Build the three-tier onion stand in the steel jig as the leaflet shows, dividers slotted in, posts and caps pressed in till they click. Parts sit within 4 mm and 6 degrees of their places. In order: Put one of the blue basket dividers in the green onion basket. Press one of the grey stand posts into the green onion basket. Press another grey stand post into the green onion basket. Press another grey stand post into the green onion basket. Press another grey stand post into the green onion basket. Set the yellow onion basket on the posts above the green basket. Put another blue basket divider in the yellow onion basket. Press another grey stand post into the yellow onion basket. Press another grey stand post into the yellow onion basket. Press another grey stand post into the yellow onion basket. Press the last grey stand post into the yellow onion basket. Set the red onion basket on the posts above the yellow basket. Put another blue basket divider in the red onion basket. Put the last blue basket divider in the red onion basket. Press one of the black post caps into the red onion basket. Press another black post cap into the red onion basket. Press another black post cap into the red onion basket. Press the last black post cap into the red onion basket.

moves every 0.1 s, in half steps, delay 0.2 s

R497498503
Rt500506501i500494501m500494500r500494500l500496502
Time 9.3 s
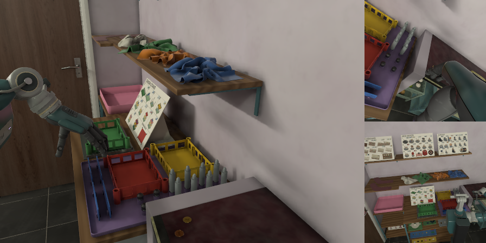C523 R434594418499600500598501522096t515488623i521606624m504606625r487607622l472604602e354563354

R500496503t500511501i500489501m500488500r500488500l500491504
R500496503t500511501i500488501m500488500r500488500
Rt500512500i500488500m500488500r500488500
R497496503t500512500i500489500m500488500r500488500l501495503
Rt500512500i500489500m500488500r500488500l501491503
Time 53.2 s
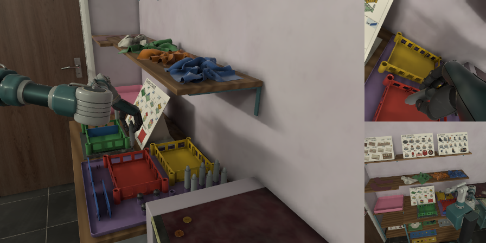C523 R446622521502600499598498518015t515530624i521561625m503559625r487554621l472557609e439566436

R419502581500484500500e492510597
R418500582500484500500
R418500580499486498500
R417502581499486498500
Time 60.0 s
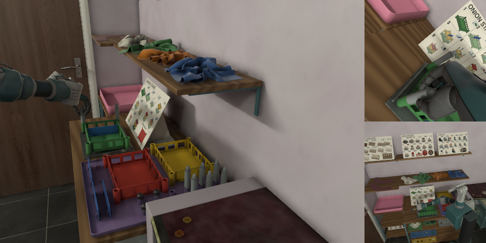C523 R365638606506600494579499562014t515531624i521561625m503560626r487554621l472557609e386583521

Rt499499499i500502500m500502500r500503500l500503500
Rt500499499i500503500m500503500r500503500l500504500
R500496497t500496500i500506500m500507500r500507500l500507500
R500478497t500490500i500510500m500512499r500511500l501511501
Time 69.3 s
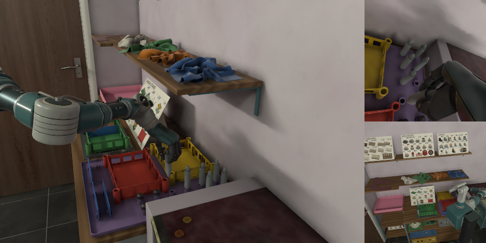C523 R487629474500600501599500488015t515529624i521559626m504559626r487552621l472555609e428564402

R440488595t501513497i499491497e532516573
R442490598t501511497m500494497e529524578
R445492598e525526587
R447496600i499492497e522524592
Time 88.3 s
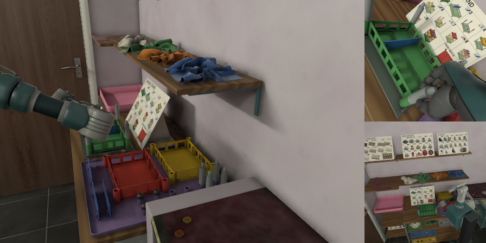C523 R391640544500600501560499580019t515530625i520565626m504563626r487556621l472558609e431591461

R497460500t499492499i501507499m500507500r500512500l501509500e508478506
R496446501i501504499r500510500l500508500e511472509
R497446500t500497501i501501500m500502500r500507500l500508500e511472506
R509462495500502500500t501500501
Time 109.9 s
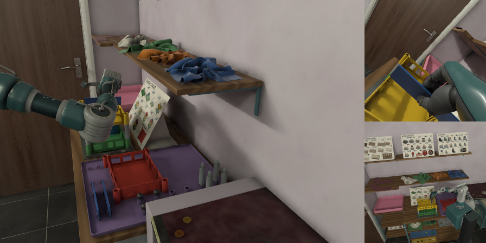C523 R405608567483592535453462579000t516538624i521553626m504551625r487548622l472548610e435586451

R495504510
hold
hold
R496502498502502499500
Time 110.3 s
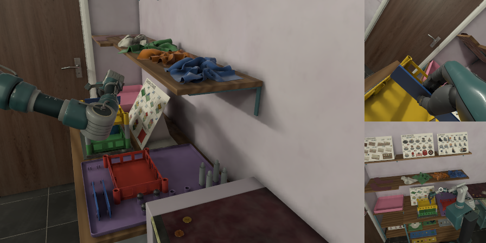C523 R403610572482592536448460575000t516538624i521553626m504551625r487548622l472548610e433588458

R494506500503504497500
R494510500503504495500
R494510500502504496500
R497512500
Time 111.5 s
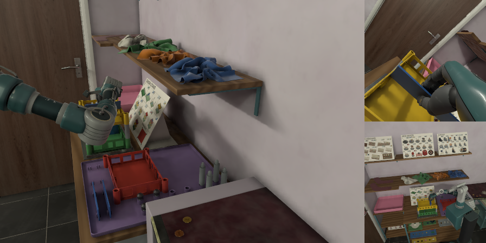C523 R403616570485591538449460576000t515538624i521553626m504551625r487547622l472548610e432590455

R494500505488500495500
R494500505488500495500
R495498507488502495500
R494498505488500495500
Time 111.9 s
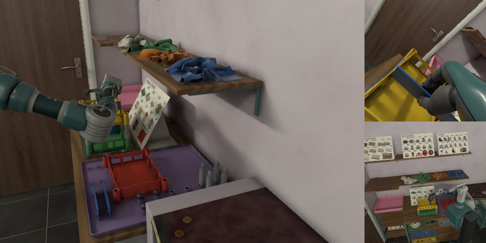C523 R403616571487593533448465578000t515537624i521553626m504550625r487547622l472548610e433589457

R492498507486500493500
R492500507486500493500
R492500507488500495500
R494500505488500495500
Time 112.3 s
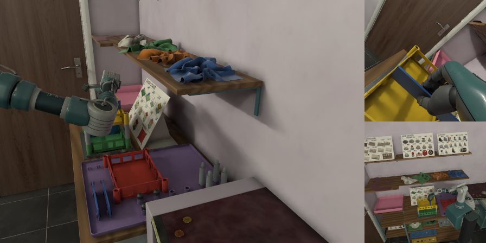C523 R403616572491597524447475581000t515537624i521552626m504550625r487547622l472548610e434586461

R495498507489500494500
R494500508489500494500
R495500507488500495500
R494500505488500495500
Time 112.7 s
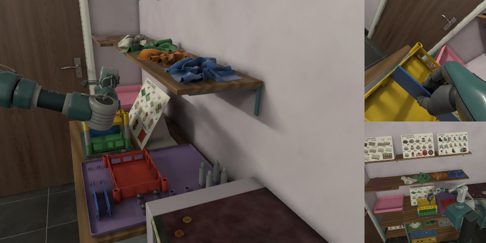C523 R403616572494598517446483583000t515537624i521552626m504550625r487547622l472548610e434583466

R494498505490500495500
R495500504493500495500
R496500501
R496498501500500500500
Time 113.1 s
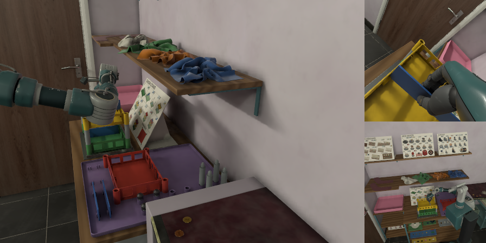C523 R402617573498600508446492584000t515537624i521552626m504550625r487547622l472548610e433580471

hold
R497502500
R497514497
R497526497
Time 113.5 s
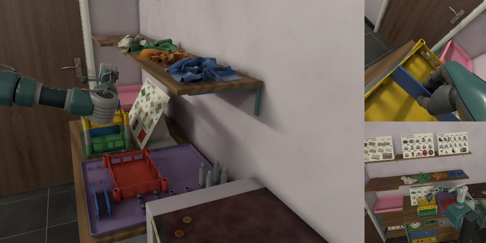C523 R402616574498600507446493584000t515537624i521552626m504550625r487547622l472548610e433580472

R496536498
R497540500e496512498
R497534500
R499526498
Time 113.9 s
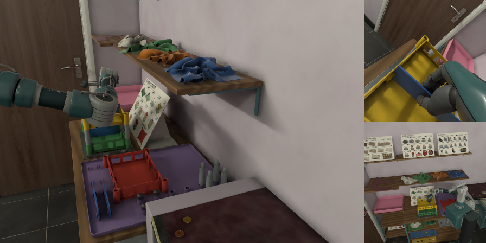C523 R402622573498600507446493584000t515537624i521552626m504550625r487547622l472548610e433582471

R497514500
R497504500
R497502500
hold
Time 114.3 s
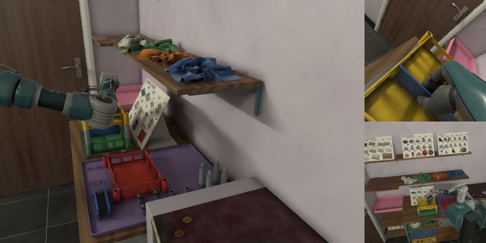C523 R402627573498600507446493584000t515537624i521552626m504550625r487547622l472548610e432584470

Rt499511497i499491497m501498499r501498499
R497500500t500504499i500497499m500499500r500499500
Rt500499500i500501500m500501500r500501500
R497500500t500499500i500502500r500501500l500502500
Rt500498500i500502500m500502500r500503500l500503500
R497498500t500498500i500502500m500503500r500503500l500504500
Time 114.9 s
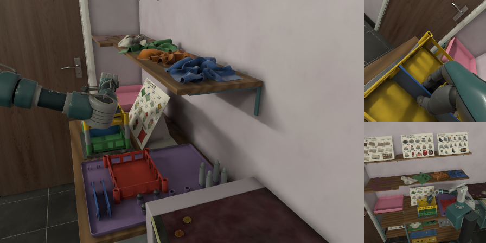C523 R402626573498600507446493584001t516536624i522553626m504551626r487548622l472548610e432584471

R497492500t500494500i500507500m500508500r500507500l499507500
R497474500t500490500i500513500m500514500r500514500l499516500
R499454498t500485500i500517500m500512499r500519500l499517500
R503434495500504500500t500487500i499514500m500516500r501514500l501519500
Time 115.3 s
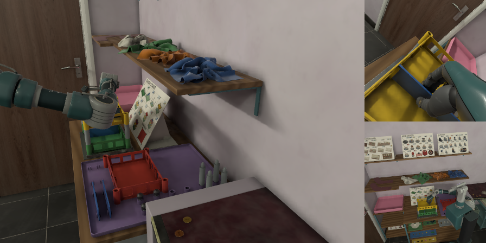C523 R402627573498600507446493584005t516534624i522555626m504553625r487551622l472552609e432584470

R509424486498510501500t500493500i499508499r501509500l501512500
R529428469498516501500r500507500l501508500
R549442452498522501500
R565458435498528501500e522472422
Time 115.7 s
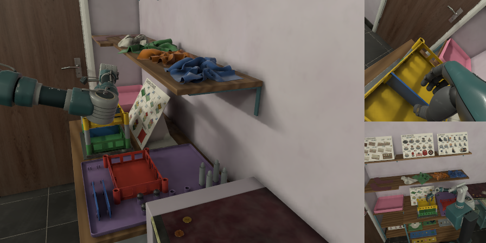C523 R403614572498600507448493585039t515519625i521574626m504573625r488570622l472574610e434578470

R574466427498532501500
R578476422498536501500
R576484420498536501500
R573492420497536500500
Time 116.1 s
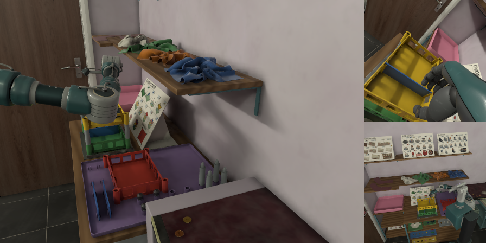C523 R416605560499600507465493593041t515519625i521574625m504575625r487575622l472577610e438573455

R572500418497538500500
R568508420498538501500
R562518422498538501500e486486417
R557532426497538500500e483488422
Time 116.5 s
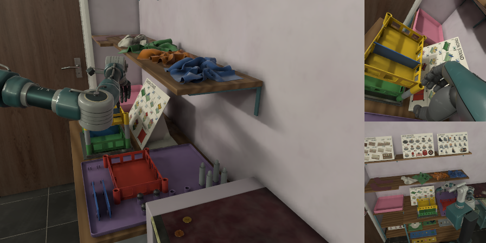C523 R432603543500600506491494599041t515519625i521574625m504575625r487575622l472577610e439570436

R553544430497538500500e479492428
R550552435498538501500
R552554438498538501500
R558552442498536501500
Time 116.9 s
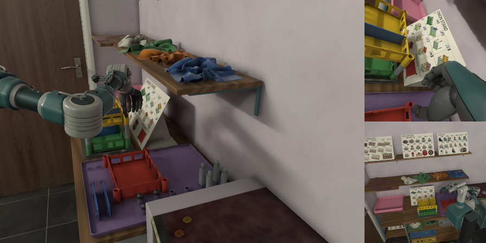C523 R445609528501600505518495598041t515519625i521574625m504575625r487575622l472577610e435568420

R565544443498536501500
R572536445498538501500
R575530445497538500500
R577524446499538498500
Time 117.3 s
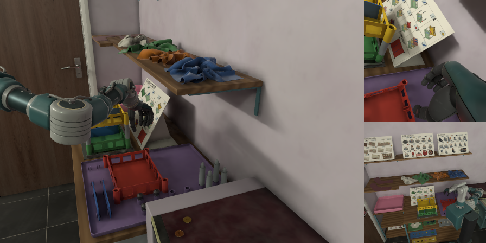C523 R458619516500600504543496590041t515519625i521574625m504575625r487575622l472577610e431568411

R577520446499538498500
R580516446498538501500
R582516445498538501500
R586514443498538501500
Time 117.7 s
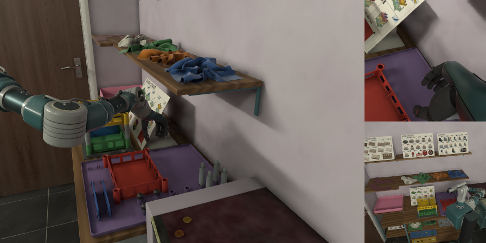C523 R474625504501600503566497575041t515519625i521574625m504575625r487575622l472577610e429568407

R586514441497538500500
R586514441497538500500e506498510
R589514441500538500500e508500515
R593512440500536500500
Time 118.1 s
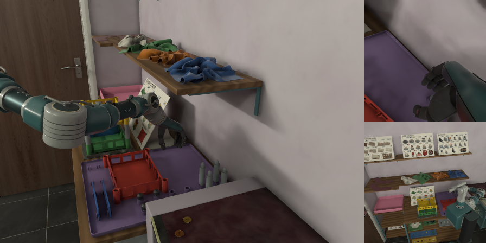C523 R492629493500600502583499555041t515519625i521574625m504575625r487575622l472577610e430568407

R592516438498534501500
R589520438497532500500
R583522443499530498500
R562524456499524498500
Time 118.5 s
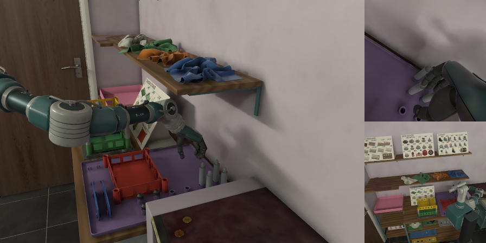C523 R511632480499600501595501532041t515519625i521574625m504575625r487575622l472577610e432569412

R542522472499516498500
R519514486499508498500
R506506495
hold
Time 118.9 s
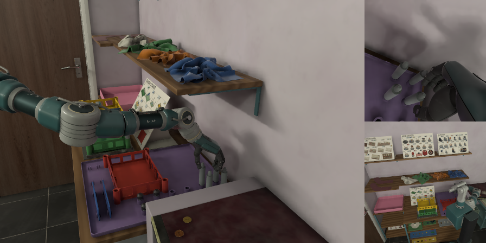C523 R526637471499600500599501515041t515519625i521574625m504575625r487575622l472577610e434573419

hold
hold
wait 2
R496496501
hold
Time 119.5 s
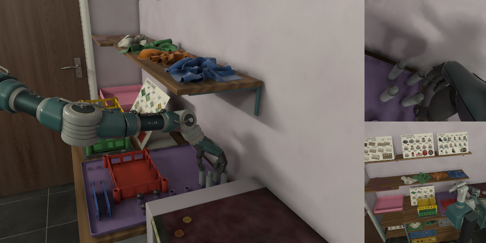C523 R527638470499600500599501514041t515519625i521574625m504575625r487575622l472577610e434573420

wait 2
R497510497t500504500i500498500m500497500r500496500l500499499
R498524494502502499500t500506500i500496500m500495500r500494500l500497499
R496540495t499506500m500495500l500496500
R496544498t499505500i500496500m500495500r500494500l500494500
R496540501t500505500i500496500m500495500r500494500l500494500
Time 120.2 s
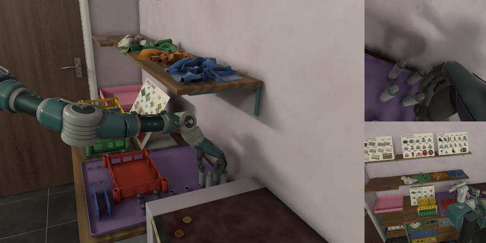C523 R527640470500600500599500514036t516522625i521573625m504573625r487572622l472576609e434574421

R497532500499500498500t500505500i500496500m500495500r500494500l500495500
R497518500t500505500i500496500m500495500r500494500l500495500
Rt500505500i500496500m500495500r500494500l500495500
Rt500504500i500496500m500495500r500494500l500495500
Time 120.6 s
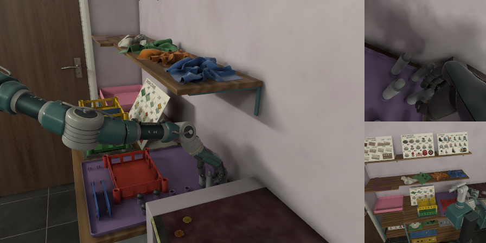C523 R527648469500600501599500514026t515527625i521568625m504567625r487565622l472570609e434578423

R494496500t500500499i500496501m500499500r500494500l501495500
Rt500504499i500499500m500498499r500499500l501496500
R496494501t501511497i500497499m500497499
R496476501t502518495i500495497m500496498
